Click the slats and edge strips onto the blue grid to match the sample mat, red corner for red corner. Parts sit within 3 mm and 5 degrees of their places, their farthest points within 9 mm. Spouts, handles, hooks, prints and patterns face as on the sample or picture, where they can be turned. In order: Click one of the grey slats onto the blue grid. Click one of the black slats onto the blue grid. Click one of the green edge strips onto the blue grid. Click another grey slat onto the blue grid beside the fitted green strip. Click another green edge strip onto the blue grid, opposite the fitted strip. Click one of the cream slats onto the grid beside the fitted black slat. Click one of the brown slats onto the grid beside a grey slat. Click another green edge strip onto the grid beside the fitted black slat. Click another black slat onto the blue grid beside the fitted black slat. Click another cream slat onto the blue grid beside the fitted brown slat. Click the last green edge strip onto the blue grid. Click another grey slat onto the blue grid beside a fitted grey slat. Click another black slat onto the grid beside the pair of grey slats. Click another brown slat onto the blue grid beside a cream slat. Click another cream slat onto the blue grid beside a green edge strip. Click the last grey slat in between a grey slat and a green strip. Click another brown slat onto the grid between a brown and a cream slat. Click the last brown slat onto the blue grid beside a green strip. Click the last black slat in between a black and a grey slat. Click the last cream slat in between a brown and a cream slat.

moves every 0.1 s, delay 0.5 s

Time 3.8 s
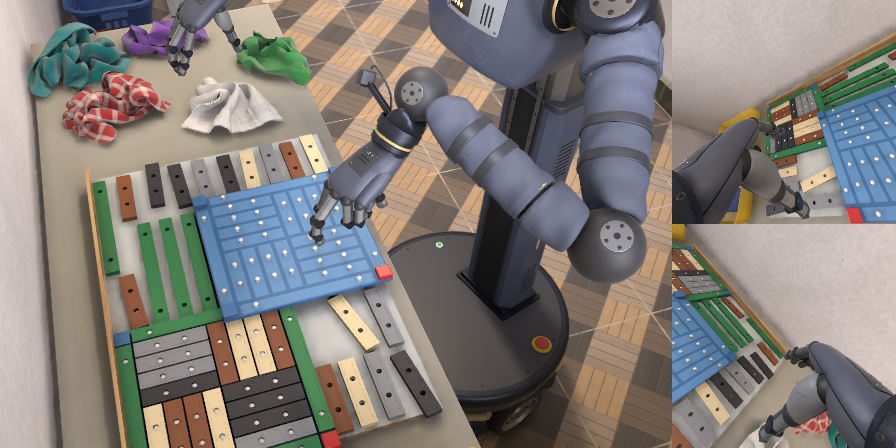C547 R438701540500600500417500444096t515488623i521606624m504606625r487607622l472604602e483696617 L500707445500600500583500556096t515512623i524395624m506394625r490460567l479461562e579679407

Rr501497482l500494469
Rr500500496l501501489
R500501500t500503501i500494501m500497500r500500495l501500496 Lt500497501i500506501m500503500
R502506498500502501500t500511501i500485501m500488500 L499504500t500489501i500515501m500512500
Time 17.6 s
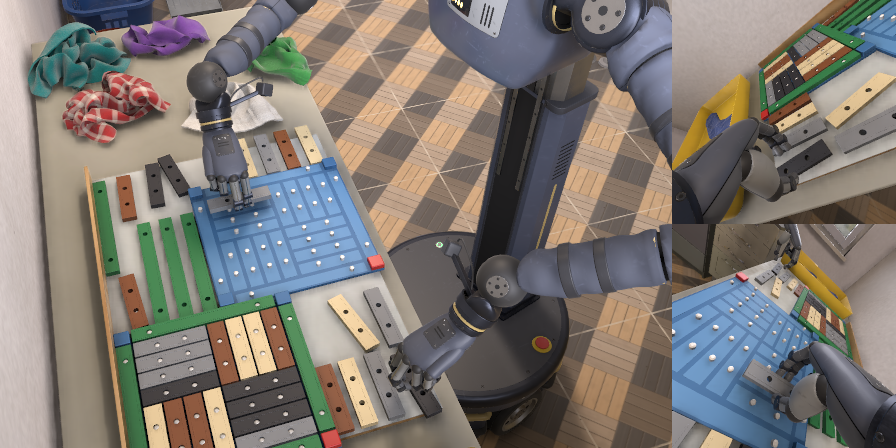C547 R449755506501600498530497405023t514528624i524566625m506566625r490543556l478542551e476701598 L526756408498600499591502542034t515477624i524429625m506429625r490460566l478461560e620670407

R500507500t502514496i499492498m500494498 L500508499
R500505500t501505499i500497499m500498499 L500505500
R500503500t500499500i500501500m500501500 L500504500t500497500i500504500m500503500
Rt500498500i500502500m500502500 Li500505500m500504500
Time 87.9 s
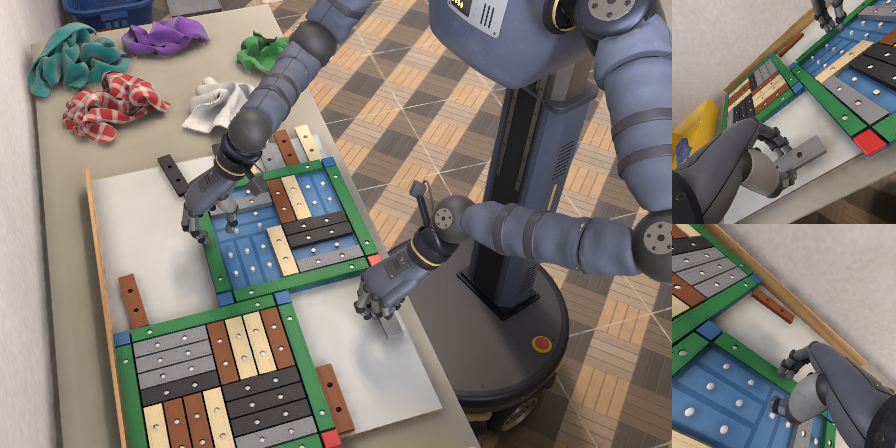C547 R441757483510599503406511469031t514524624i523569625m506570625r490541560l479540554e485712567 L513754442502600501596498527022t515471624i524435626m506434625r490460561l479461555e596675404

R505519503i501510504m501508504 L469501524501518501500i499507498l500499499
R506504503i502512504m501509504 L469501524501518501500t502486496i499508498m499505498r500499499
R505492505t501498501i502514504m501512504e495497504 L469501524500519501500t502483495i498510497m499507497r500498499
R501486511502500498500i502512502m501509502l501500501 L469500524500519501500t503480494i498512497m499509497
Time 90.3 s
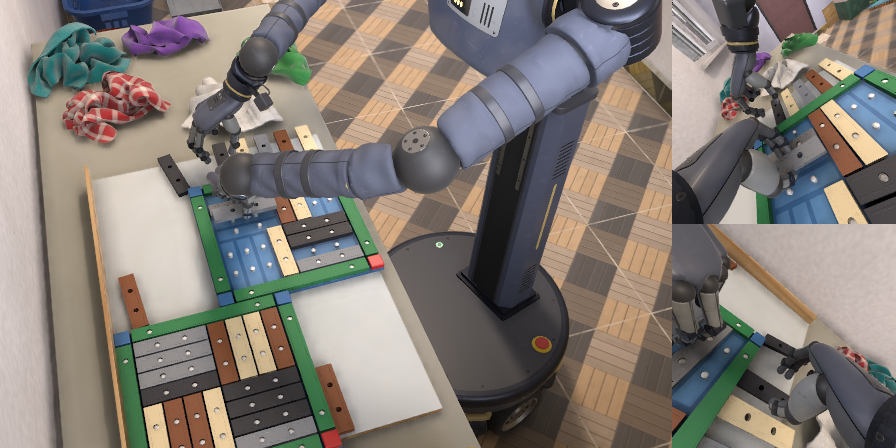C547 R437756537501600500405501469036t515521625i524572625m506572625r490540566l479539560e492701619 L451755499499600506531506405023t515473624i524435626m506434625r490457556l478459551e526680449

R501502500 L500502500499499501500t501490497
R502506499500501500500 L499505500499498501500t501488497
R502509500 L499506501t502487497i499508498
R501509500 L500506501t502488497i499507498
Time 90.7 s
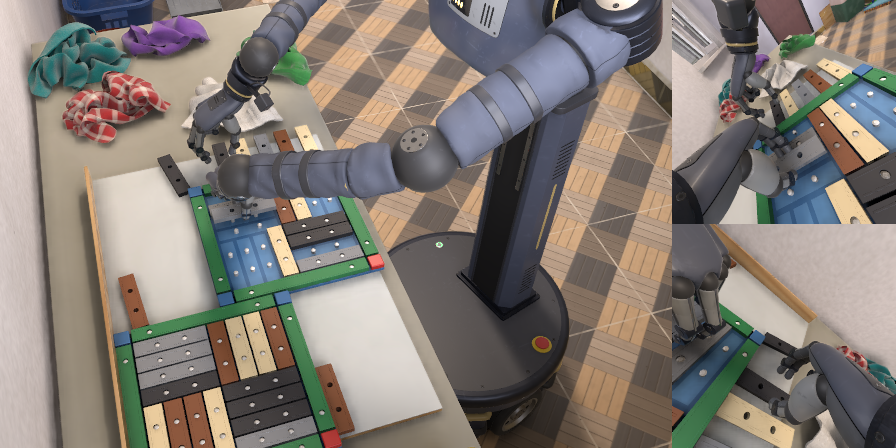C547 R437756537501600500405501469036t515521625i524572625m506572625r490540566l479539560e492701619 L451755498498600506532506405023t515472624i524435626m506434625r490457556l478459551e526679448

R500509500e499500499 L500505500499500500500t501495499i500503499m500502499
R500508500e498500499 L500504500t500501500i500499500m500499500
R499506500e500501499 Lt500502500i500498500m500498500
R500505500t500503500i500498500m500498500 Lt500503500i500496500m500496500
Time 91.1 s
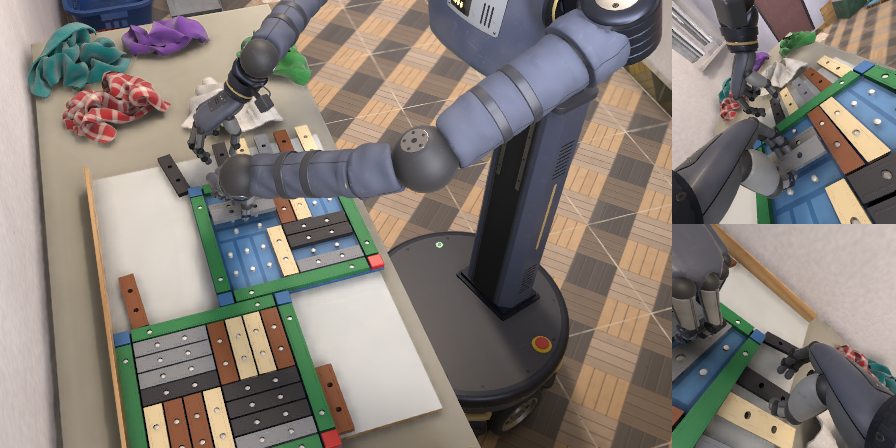C547 R437757537501600500405501470036t515521625i524572625m506572625r490540566l479539560e493702619 L451756498497600505533506406023t515473624i524435626m506434626r490457556l478459551e526680449

R500503500t500501500i500496500m500495500 L501500500497500499500t500503500i500495500m500495500e500501501
R500502500i500496500 L501495499493500497500t500504499i500492500m500494500r500502504l500500502e498497501
R500502500i500495500m500495500 L502493494490500495500t500502500l500501503e497493500
Ri500495500m500496500 L504495488489500495500i500497500m500499500r500502507l501502506e498494498
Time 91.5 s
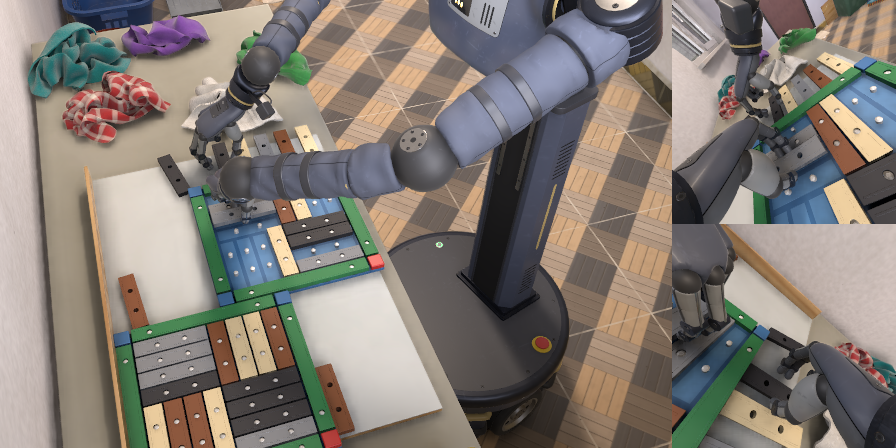C547 R437761537501600500405501470036t515521625i524572625m506572625r490540566l479539560e492702618 L451758499497600504533505406025t515475624i524435625m507434625r490457556l478459551e526681450

Ri500495500 L504501489492500497500i500500501r500500504
Rt500505499i499497499 L503506493i500501500r500500504l500500503
R502501500t501518496i499491498m500493498r500500498l500500498 L501510497l500500502
R501499500t503530490i498485495m499488494r500500497 L501515498r500500502l500500502
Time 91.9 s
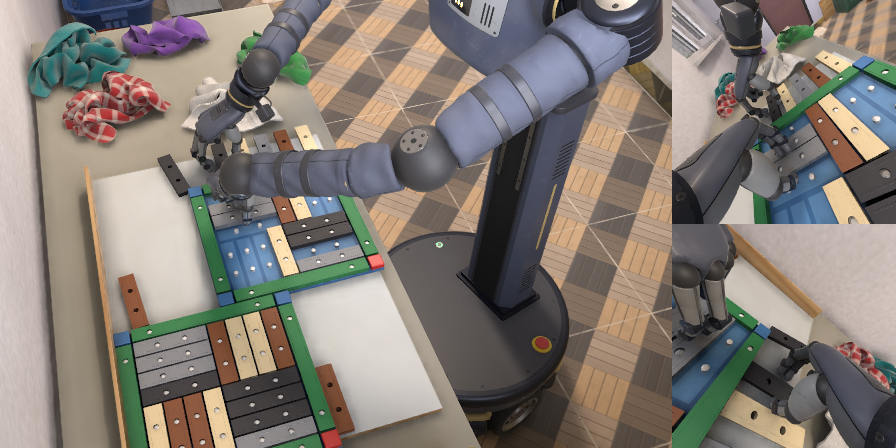C547 R437762537501600500404501470032t515522625i524570625m506568625r490540566l479539560e493702618 L451756498500600498533498406035t515478624i524428625m507428625r490458557l478459552e525680450

R500493500t503532488i498485495m499484492l500500497 L502520497l501501502
R498488499m499483492r500500497 L502523496r500501502
R498486499i498485495r500500497l501501498 L503523494i500497502m500496502
R498486498t502529489l501501498 L503521493i500495504m500493503
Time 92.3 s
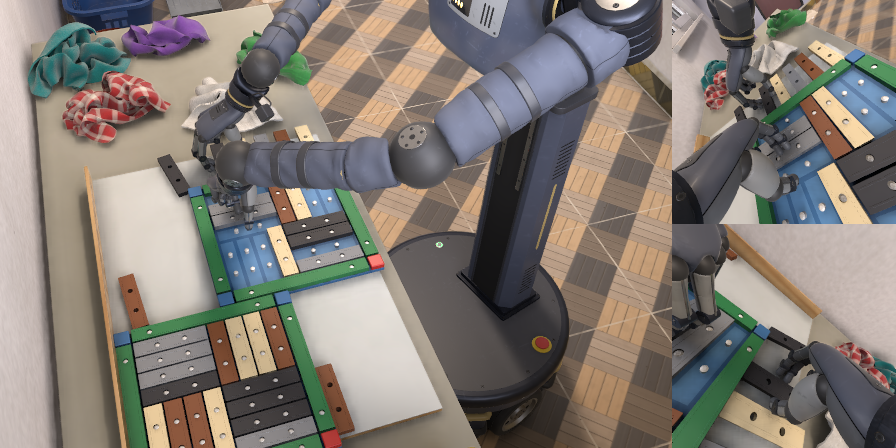C547 R437762537501600500404501470025t515526624i523566625m506565625r490540566l479539559e493703618 L452757494503599490533489406036t515479624i524428625m506428625r490459563l478460557e525679450

R498485496501496499500t502526491i499487496m500485494r500500497l501501498 L503510492i500493504m500491503
R499485493501491499500t501523492i499489497m500487495l500500498 L503496491496500498500i500492504m500490503
R501487489500487499500t501520493i499491497m500489496r500501497l500500498 L506489488497496498500i501492502m500492502
R505489485500485499500t500517495i499492498m499490497l500500498 L509484485499491500500m500499500
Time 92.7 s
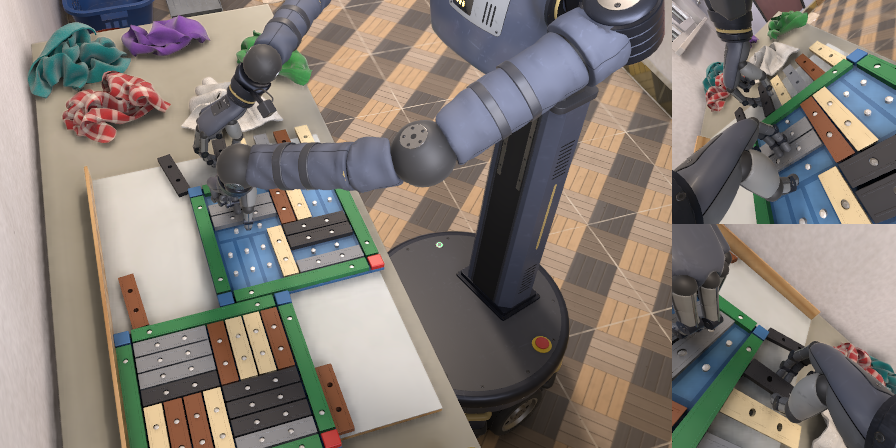C547 R438757537501600500405501470022t516528624i523565625m506564625r490540562l479540556e492701619 L452758495502600492533491406030t515479624i523433623m506434623r490460566l479461559e525681452

R507492483500484500500t500515496i499493498m499491497r500501498l500501498 L515484477501486501500i500501499m500503499e518486460
R508496482500483500500m499490496r499501498 L520489470502483501500i500503499m500504499e525487456
R507500481500483499500t500514496i499494498l500501499 L523495464503482501500i500504499e532491456
R506501481500483499500t501516496i499493498r499501499 L525499461503482501500e536493459
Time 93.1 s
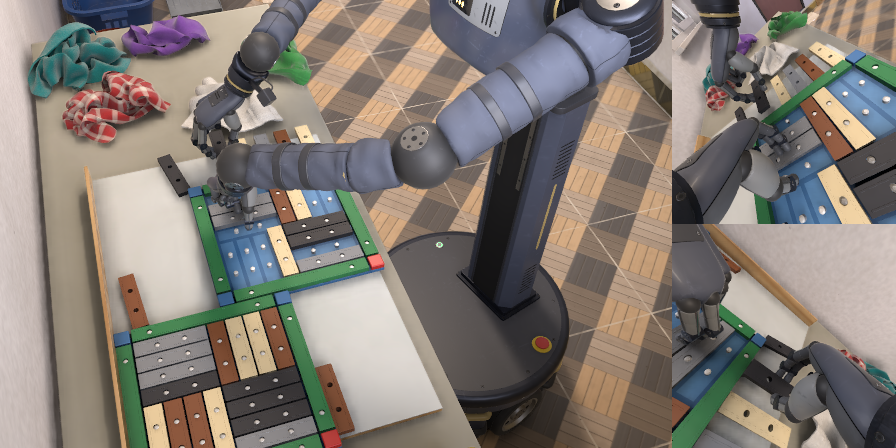C547 R438752535502600501407502462022t516528624i523565625m506564625r490540559l479540554e489698620 L453756493504599490534489407038t515478624i523426627m506425626r490460566l479461559e526679447

R507500481500483500500t501519494i499492498m500489495r500502499 L526500459502482502500m500501500
R508499481500483500500t501523493i499490498m500488495 L527500460502482502500
R508499481500483500500 L526500460502482502500
R507500481500483499500i499490497 L526500459502482501500
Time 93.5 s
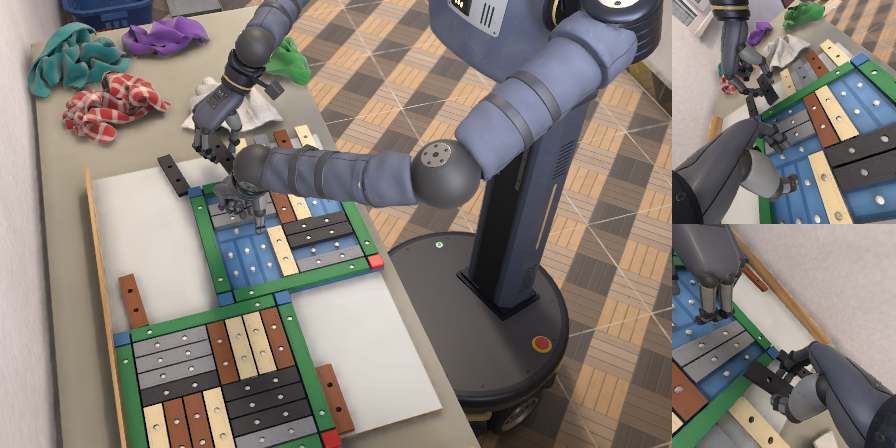C547 R440749528502600502420503441023t515527624i523565625m506564625r490542557l479541552e484696618 L460750482505600492553491416037t515479624i524426626m506427625r490460566l479461559e536674428

R507501481500484499500t501521493i499491497 L526500459502482501500e539493478
R507500482500484500500t501519494i499492497m500489495 L526500460502482502500e540494481
R507499482500483500500t501518495i499493498m500490496 L526501460501482502500e541497485
R507499481500483500500 L526501460501482502500e542498488
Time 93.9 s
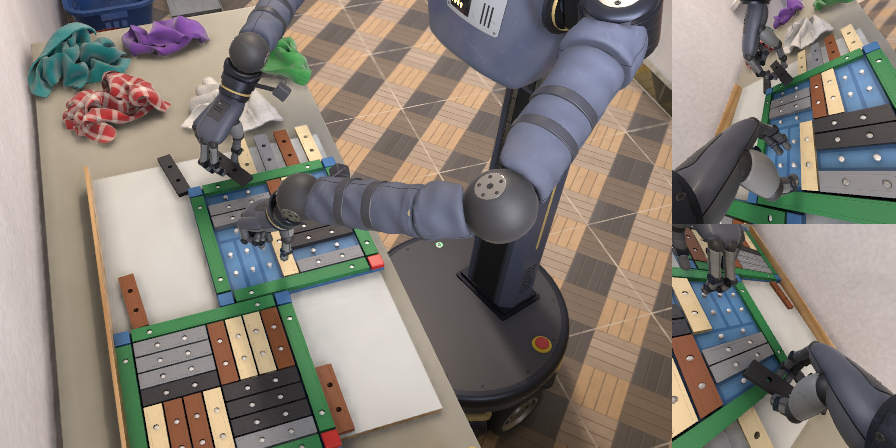C547 R443749519502600503440503420022t515527624i523564625m506564625r490543556l478542551e480696614 L472750463503600497576496436036t515479624i524428625m506428625r490460566l479461559e553672414

R507500481500483500500 L526500460501482502500
R507500481501483500500 L526500460500482503500
R507500481501483500500 L526500460500482503500
R508500482500483500500 L526501460500482502500
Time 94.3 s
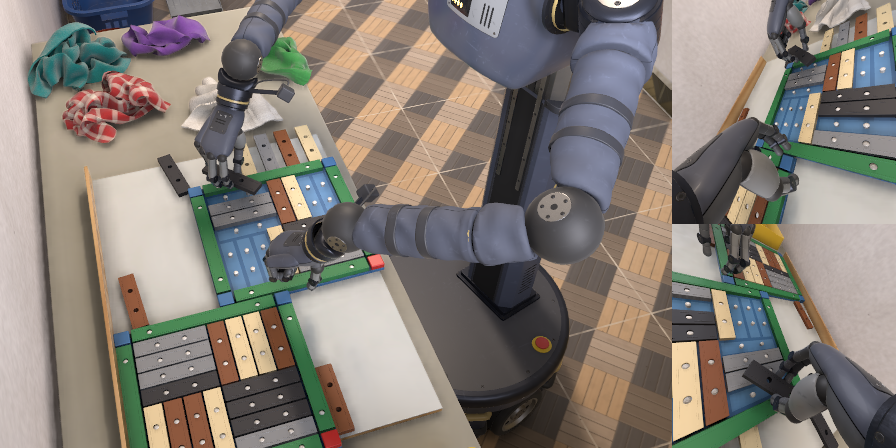C547 R446749512502600504459504409023t515527624i523564625m506564625r490543556l478542551e476696608 L481750447501600500590499456036t515479624i524428625m506428625r490460566l479461559e571670405

R507501482500484500500 L526500460500482502500
R507503481500484500500 L526501461500482503500
R507508483500483499500 L524505464500482503500
R506511485500483500500 L521510468500483502500
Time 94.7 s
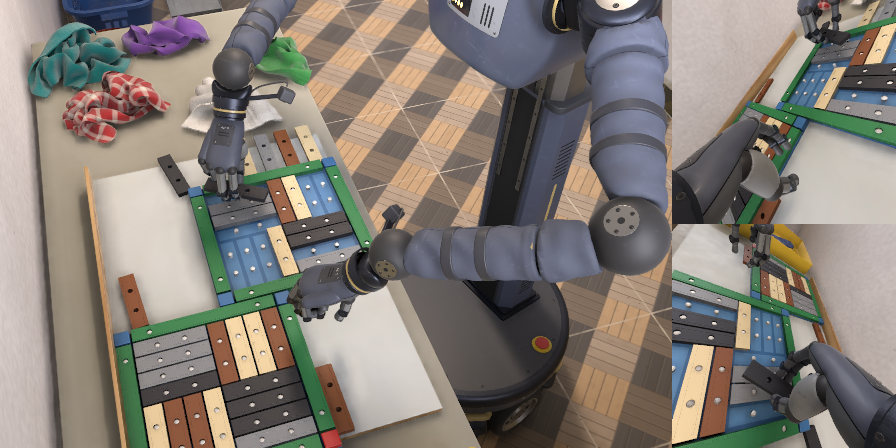C547 R449749502500600505487505401023t515527624i523564625m506564625r490543556l478542551e472696600 L494750427496600500599504485036t515479624i524428625m506428625r490460566l479461559e589670402

R504511489501486500500 L515511476499485502500
R502509492501489500500 L510510484499488502500
R501506496500493500500t500517495 L505506492499493501500
L502502497
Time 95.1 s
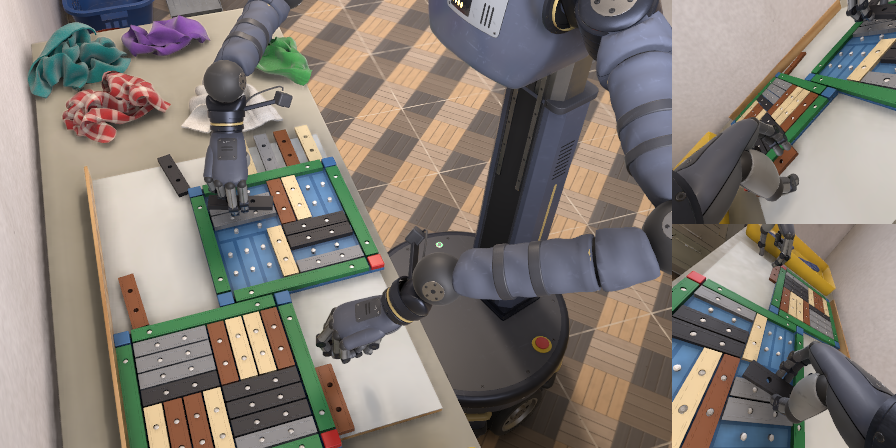C547 R452750495499600505508505400023t515527624i523564625m506564625r490543556l478542551e469697591 L503751412492600499599508509036t515479624i524428625m506428625r490460566l479461559e604670402

hold
hold
hold
Rt501518495
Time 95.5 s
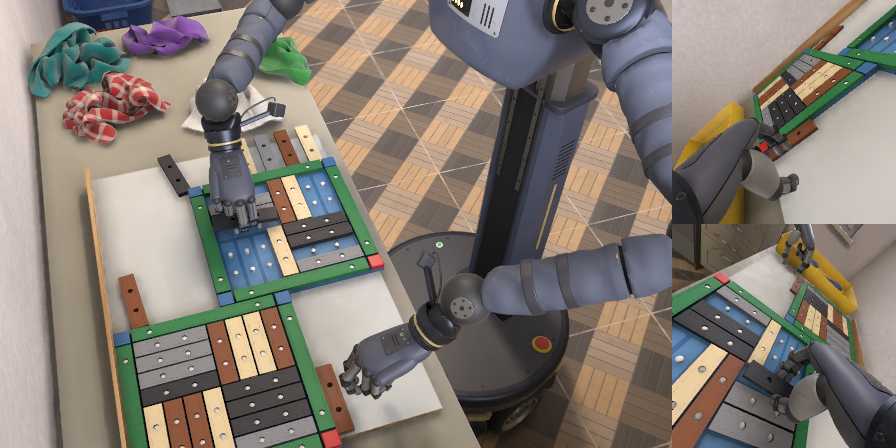C547 R453755491498600506528506404023t515527624i523564625m506564625r490543556l478542551e469697585 L509755403490599497595511528036t515479624i524428625m506428625r490460566l479461559e609673405

Lt509495500i500492500m500497501
Lt535479495i502472498m500484503r500502510l500501503
Lt551459481i502447487m500450498r497481544l498496523
Lt543443465i502442475m499432483r491433552l490467544
Lt510437455i501458474m498444479r492399522l483429532
Lt489453465i500480484r495417493l483420501
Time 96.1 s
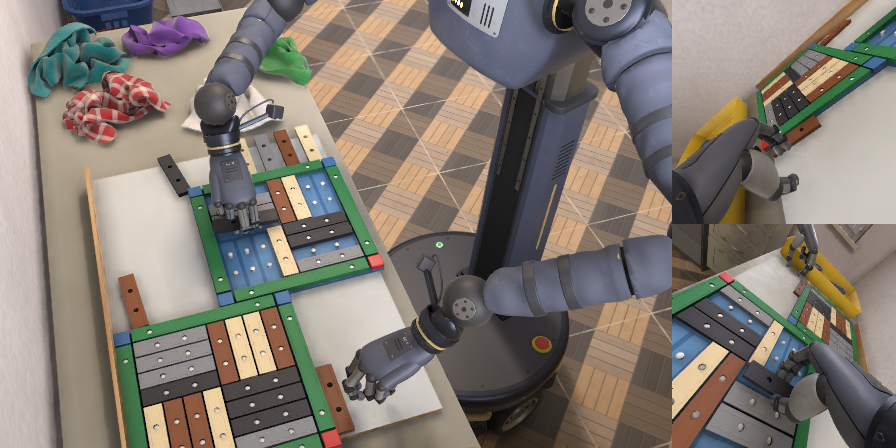C547 R453755491498600506529506404023t515527624i523564625m506564625r490543556l478542551e469697585 L509755402490599496595511529036t515479624i524428625m506428625r490460566l479461559e609673405

Lt491477481i500494494m499489491r500459481l489454489
Lt493494496i500502502m500498498
Lt497506508i502509508m500537518r501513509l500502502
Lt490513515i502520516m500591506r504567515l503529513
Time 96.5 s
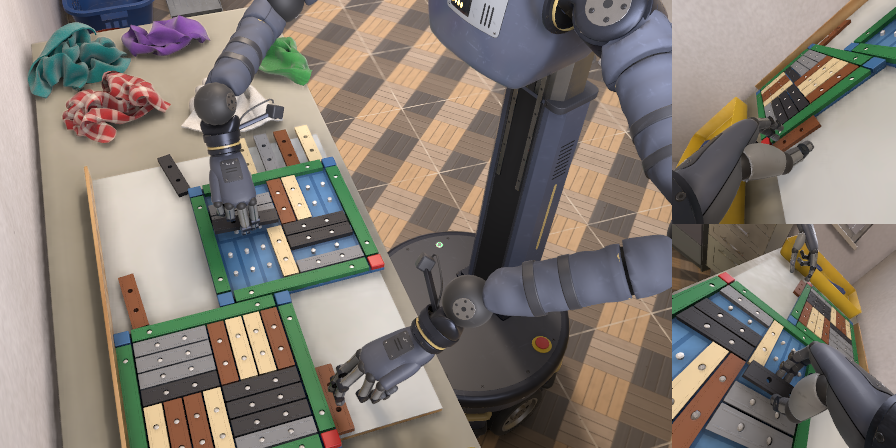C547 R453755491498600506529506404023t515527624i523564625m506564625r490543556l478542551e469697585 L509755403490599496595511529047t570432601i526370610m506369620r485423620l477447596e609673405

Lt482519517i502523517m501603463r507599482l512569498
Lt478516511i501518512m501569442r506582449l516574466
Lt484510505i501509505r504537441l509548453
Lt491505502i500508503
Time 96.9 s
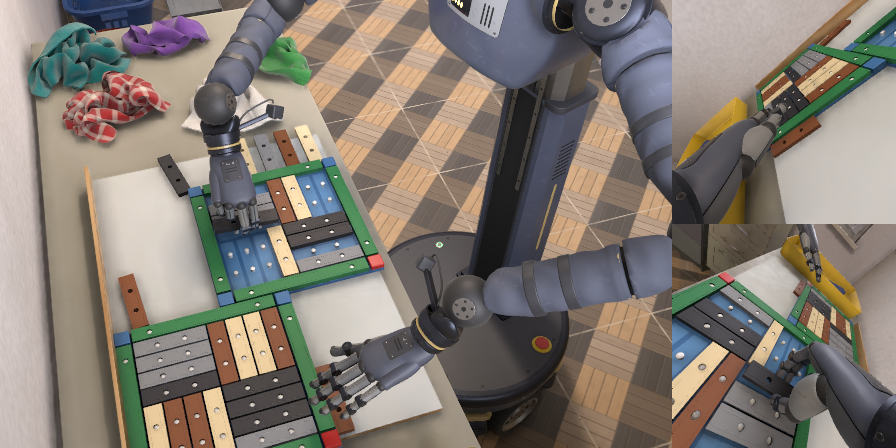C547 R453755491498600506529506404023t515527624i523564625m506564625r490543556l478542551e469697585 L509755403490599496595511529027t559398575i526360601m504353608r483361603l462385592e609673405

Lt497503500m500500493r500499489l503499486
Lt499503501m500499495r500499497
R501500500500499499500 L501506501501500500500t500502500i500501501l501499497
R502501501501498499500 L502513502501499500500
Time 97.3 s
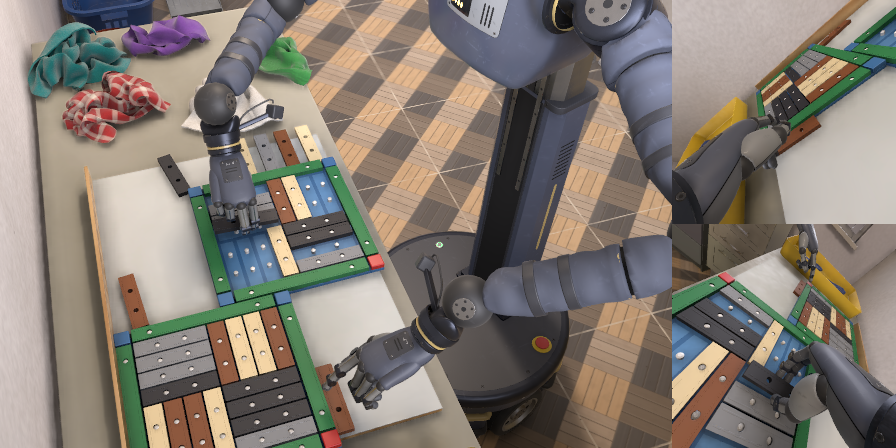C547 R453755491498600506529506404023t515527624i523564625m506564625r490543556l478542551e469697585 L509755403490599496595511529000t538417594i529384619m505461576r490463579l473461579e609673405

R502502500 L501516502
R501504500 L500514501
R500505500500500499500 L500512501
R500506501t501515496i500494498m499491497 L501511500e496504501
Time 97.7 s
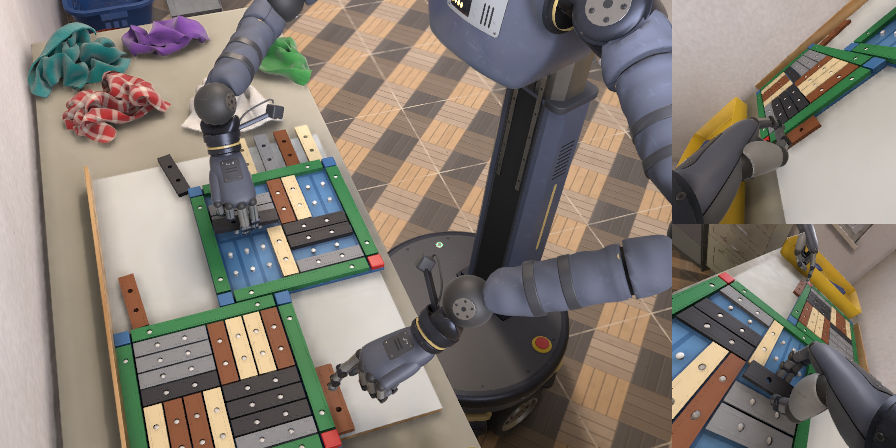C547 R453755491499600506529506404023t515527624i523564625m506564625r490543556l478542551e469697585 L509755403490599497595511529000t533421594i529390621m505461564r490462559l478463556e609674405

R500505500t500506499i500497500m500496499 L503508501
R500504500t500499500i500501500m500501500 L506506502
R500502499t500498500i499502500m500502500 L509505502
Rt500497500i500503500m500503500 L510504503i500505502
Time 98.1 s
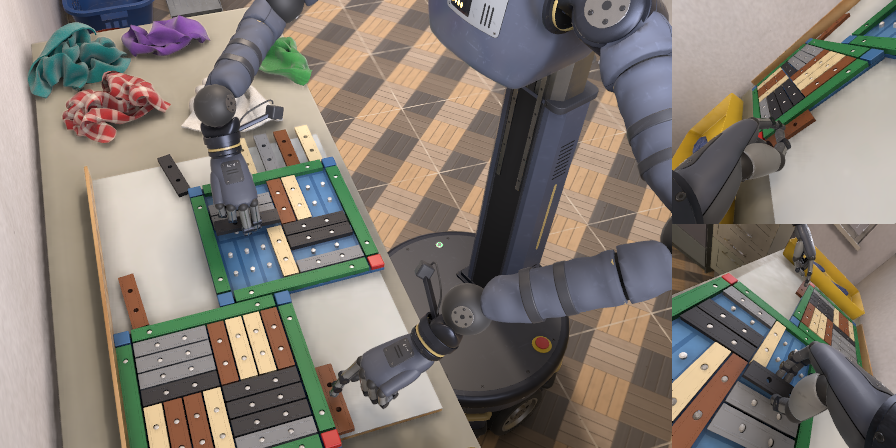C547 R454756491499600507530506405023t515527624i523564625m506564625r490543556l478542551e469698584 L510762403490599497595510530000t533422594i529390621m505460564r490462558l478463555e608678406

R500498501501500501500t500496500i500504500m500504500 L512503504i500506502
R499494503502500502500t500495500i500504500m500506500r500498504l500499501 L513503504i500507503
R497492509503500503500t500498500i500504500r500499503l501498505 L513502504
R496495515503500502500r500498507l500499504 L513502504i499508503
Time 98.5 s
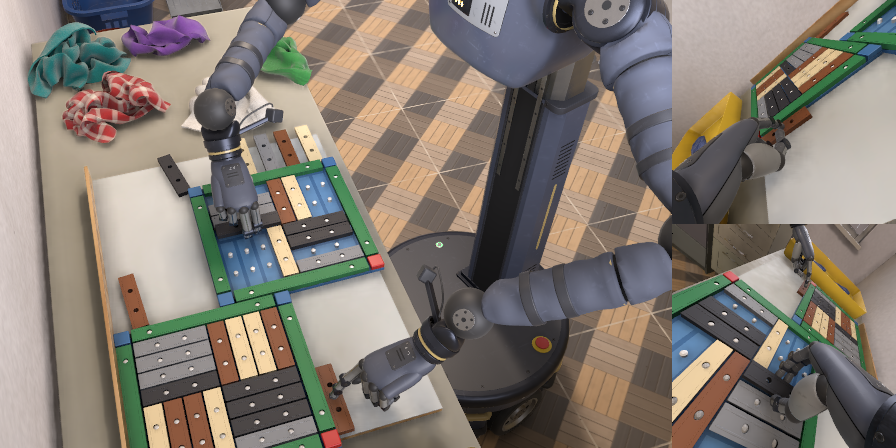C547 R454758491500600506530506405026t515525624i523566625m506566626r490543556l478542551e469698584 L511763404488599497595512530000t533422594i529385619m505460564r490462558l478463555e609678406

R496501514503500501500r500500504l500499503 L510498503i499509504
R497507508r500500504l500500502 L506492502i499510504
R499511503r500500502 L502486500i499510504
R499514501r500500502l500500502 L499483500i500505501
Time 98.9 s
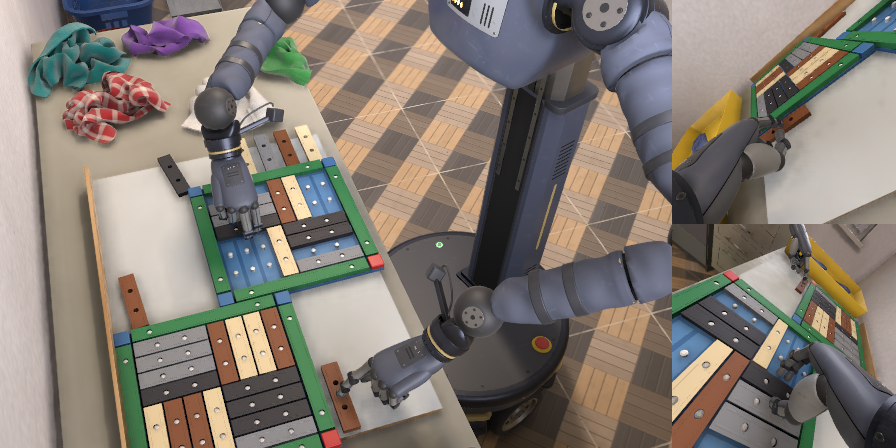C547 R454756492498600508530509405034t515521624i523570625m506571626r490542558l478541552e468697585 L515764405489599497595512530000t533422594i530384618m505460564r490462558l478463555e612677407

R499519502501500501500 L488486501502500495500i500498499
R499523503i501504501r500500502l500500502 L474491504503500490500i500495498
R498523505i501506502m500505501r500499501 L476495503503501491500
R497521506i501509503m500507502r500499501l501500501 L488499502
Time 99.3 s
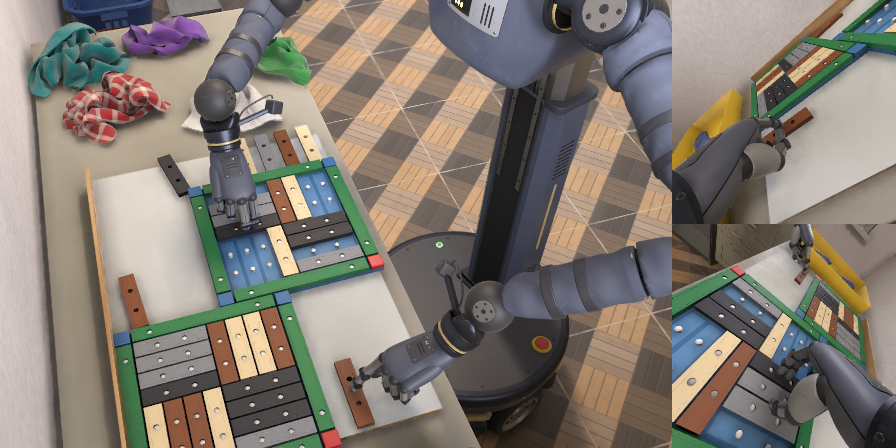C547 R453756496497599511530512405035t515521624i523571625m506572625r490542563l478540556e468697587 L518761406489599497595511530000t533422594i529392622m505460564r490462558l478463555e615674406

R497509507i501510504m500510503
R497495507i501512504m500510504l501499501
R497487503502503500500i501511503m501508503
R496481497499506500500i500506501m500503501
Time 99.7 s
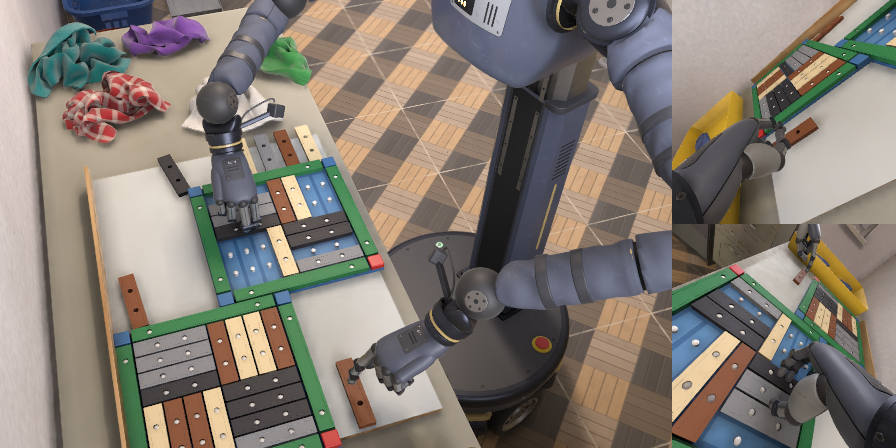C547 R453758495496600508530509405030t515521624i523566622m506566623r490541565l478540558e469697586 L513755407498600500595502530000t533422594i529392622m505460564r490462558l478463555e607672404

R494472494498510500500i500497499m500497499
R492465492497512499500i499494499m500496499
R489460490497513499500m500496499
R488458490497513500500e490487500
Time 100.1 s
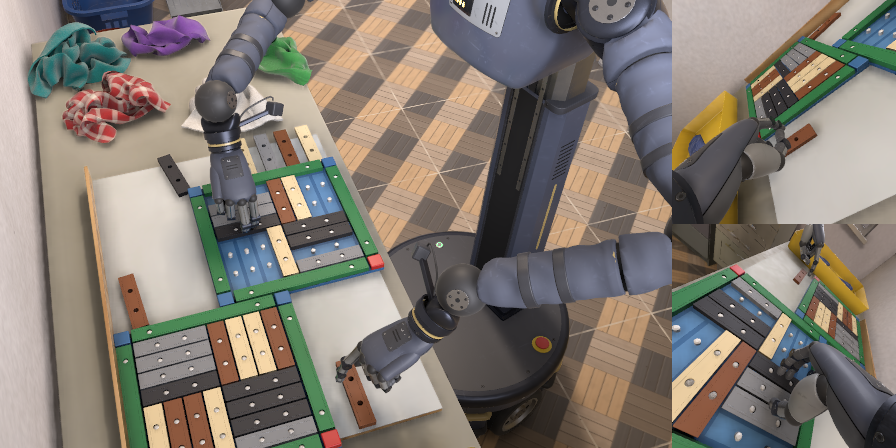C547 R452756496497599511530511405039t515521624i524575626m506575626r490540566l479539559e468696588 L511756407500600501596500529000t533422594i528391621m505460564r490462558l478463555e607673404

R489459491496513500500i500499500
R491464492496513500500
R494473494497511500500
R495482496497509500500
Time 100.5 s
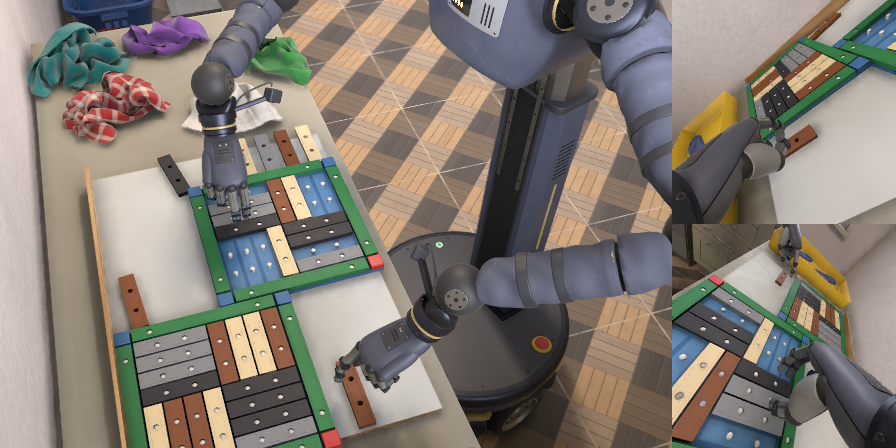C547 R449743494499600507515507401038t515521624i524574626m506574626r490540566l479539560e466693589 L511755407500600501596500529000t533422594i528391621m505460564r490462558l478463555e607672404

R497491498498505500500
R499497499
hold
R500500500500500500500
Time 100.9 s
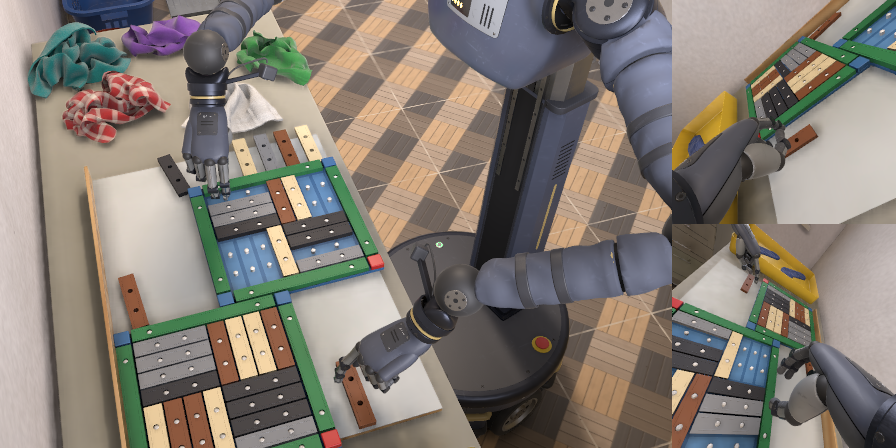C547 R445726489500600502494502400036t515521624i524572626m506573625r490540566l479539560e463689589 L511756407500600501596500529000t533422594i528391621m505460564r490462558l478463555e607672404

hold
Lt500504505m500500502
Lt498522520i498501501m500502517r500500501
Lt492555532i496504503m500481549r500500502l500500501
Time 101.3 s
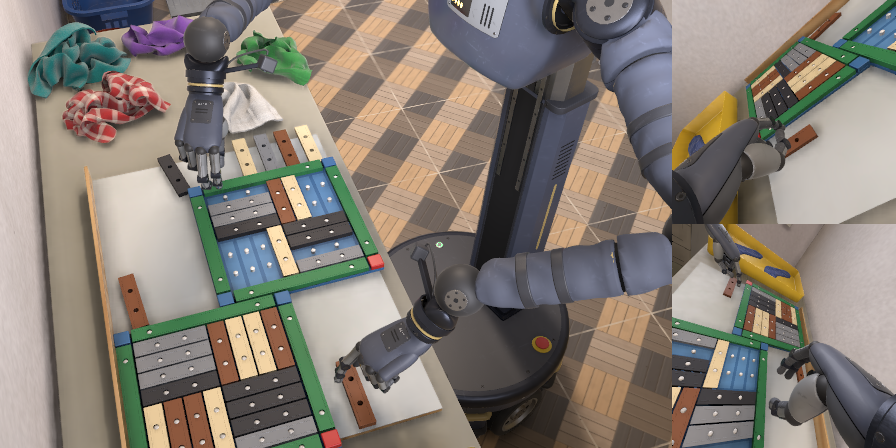C547 R444723489500600500489500401036t515521624i524572626m506573625r490540566l479539560e463689589 L511756407500600501596500529000t533422594i528391621m505460564r490462558l478463555e607672404

Lt487580524i496504503m501451557r500499505l500499503
Lt487561512i497503502m501439543l501500503
Lt489542498m501455515
Lt493519496m501474501r500499502l501500501
Lm500487499l500499501
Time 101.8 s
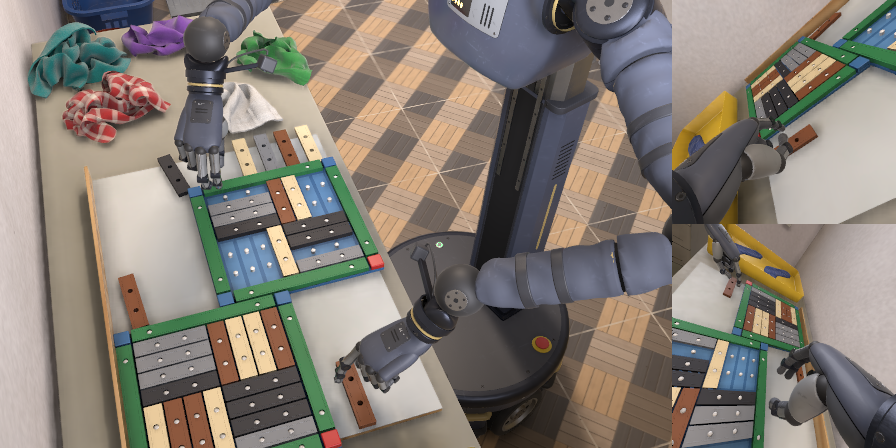C547 R444723489500600500489500401036t515521624i524572626m506573625r490540566l479539560e463689589 L511756407500600501596500529000t531442614i527391622m505462584r490462559l478463555e607673404

hold
Lt500497501i500504501m500502500r500499502l500499501
L499500499t500489501i500514501m500512499l500499501
L498500499i500515501m500511500
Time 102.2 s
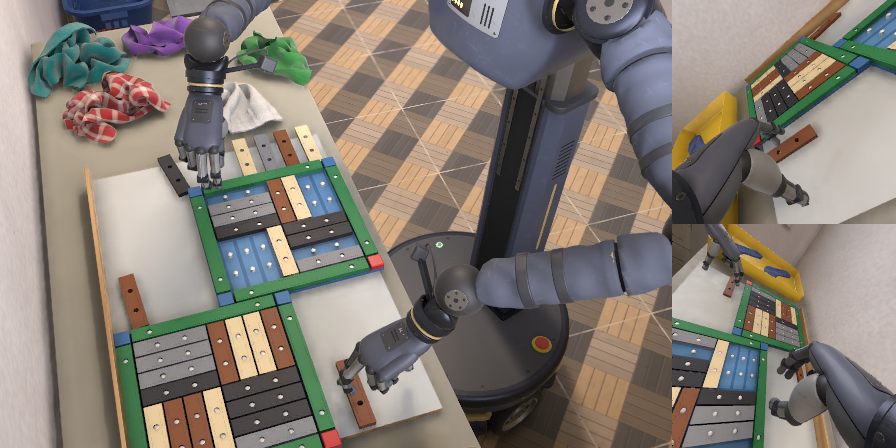C547 R444723489500600500489500401036t515521624i524572625m506573625r490540566l479539560e463689589 L511756407500600501596500529096t516510624i524394624m506398626r490461564l479462558e607673404

L497500499500500499500t500488500i500512500m500511500
L496500499t500489500i500511500m500512500
L495500499t500487500i500511500m500512500
L494501498t500487500i500511500m500512500
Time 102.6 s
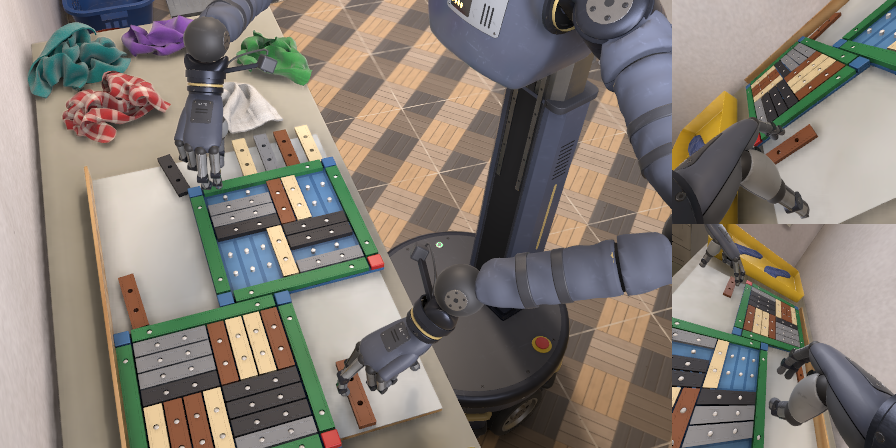C547 R444723489500600500489500401036t515521624i524572626m506573625r490540566l479539560e463689589 L511756407500600501596500529094t515508624i524400626m506399626r490460566l479461559e607673404

L494501498t500489500i500511500m500512500
L494500498t500490500i500505500m500510500
L494500498t500498500i500505500m500505500
L495501498t500498500m500503500
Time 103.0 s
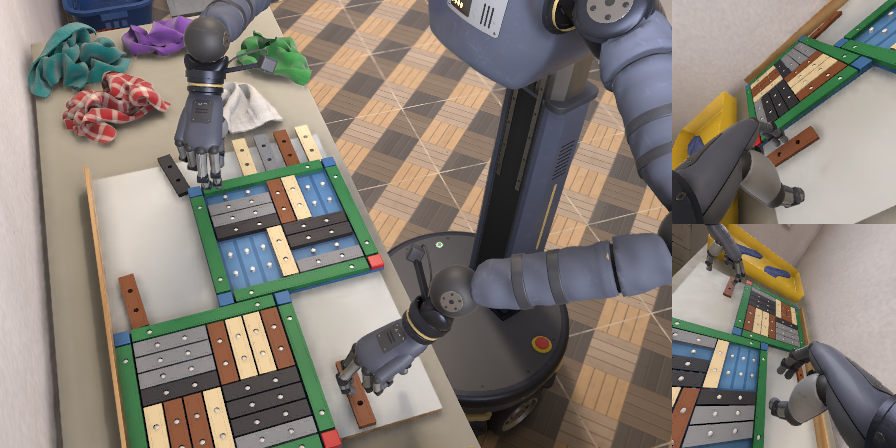C547 R444723489500600500489500401036t515521624i524572626m506573625r490540566l479539560e463689589 L509756407501600501596499529062t515493624i524417626m506414625r490460566l479461560e605673404

L495501498500500499500
L494501498t501490499i500505499m500506499r500500498l500500499
L494500498t500499500i500501500m500501500r499500500l501500500
L494500498t500499500i500499500e493498499
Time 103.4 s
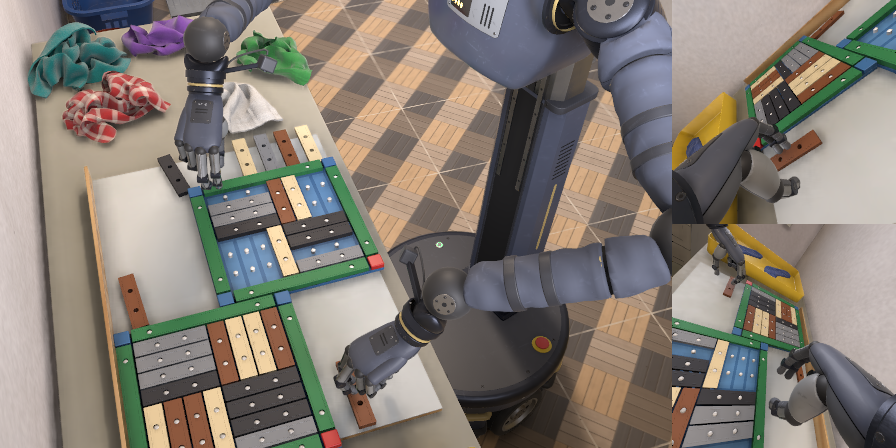C547 R444723489500600500489500401036t515521624i524572626m506573625r490540566l479539560e463689589 L507756406501600501596499529040t515481624i524426626m506426625r490460566l479461560e602674404

L495500498r500500501l500500501
L496501499
L497501499m500499500
L497500499
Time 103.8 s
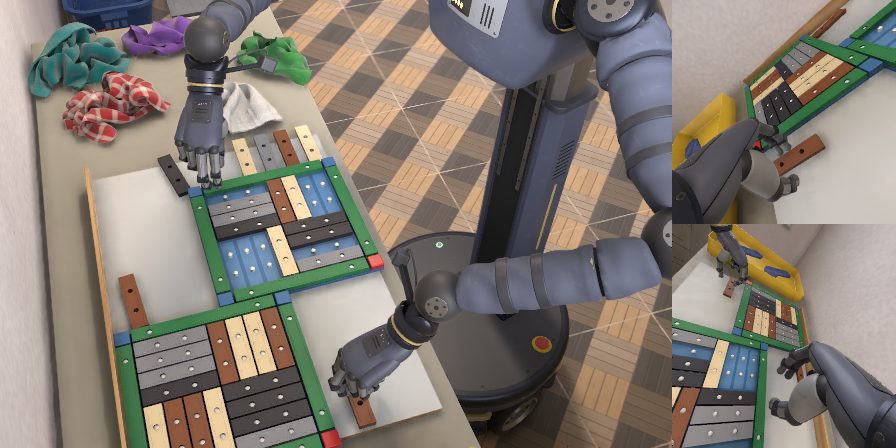C547 R444723489500600500489500401036t515521624i524572626m506573625r490540566l479539560e463689589 L504756405502600501596498530031t516476624i524430625m506430625r490460565l479461559e600674404

L499503499
L500507500
L500510500
L500510500
